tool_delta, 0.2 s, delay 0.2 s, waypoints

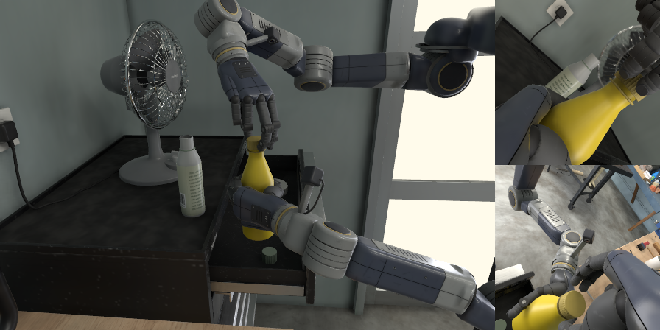R 11 198 600, 0 100 0, 46 0 -89, 47, tips 15 16 124, 24 78 125, 7 77 125, -10 41 65, -22 39 59. L 5 299 638, 2 1 100, 100 5 -2, 31, tips 9 -8 123, 21 -54 119, 4 -54 116, -12 -52 117, -30 -71 112. Camera 1351, -1 38 92, 100 3 0

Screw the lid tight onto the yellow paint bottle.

R500500500500500497492t500505500i500496500m500496500r500500500l500500499 L501501501500500500485t500485500i499509496m501507495r500504497l500500500
